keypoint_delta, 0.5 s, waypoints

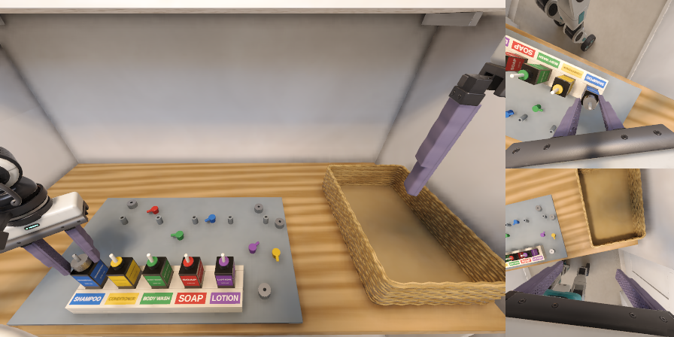R 277 171 169, 0 100 0, 94 0 -34, 128. L -383 428 222, 0 100 -1, -84 0 -54, 42. Base. Head 20 37. Camera 564, 0 60 80, 100 0 0

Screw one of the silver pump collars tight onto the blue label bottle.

R500500500 L499500500557501471447501528 B500500500
